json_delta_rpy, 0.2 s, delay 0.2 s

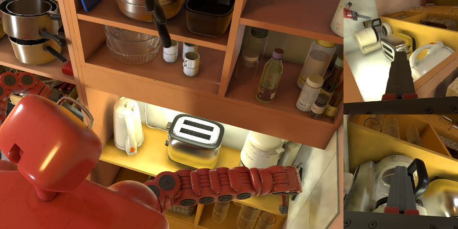R 514 -605 146, 38 14 -91, -14 98 10, 0. L 591 154 356, 2 -81 -59, 10 58 -80, 0. Camera -273 -311 1305, 70 9 -71, 16 -99 4

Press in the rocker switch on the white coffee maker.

{"right": {"position": {"x": 4.4, "y": -2.4, "z": -14.5}, "rotation": {"roll": 0.1, "pitch": -4.3, "yaw": 0.5}}, "left": {"position": {"x": -7.2, "y": -46.2, "z": 15.6}, "rotation": {"roll": -6.6, "pitch": -2.3, "yaw": -3.5}}}
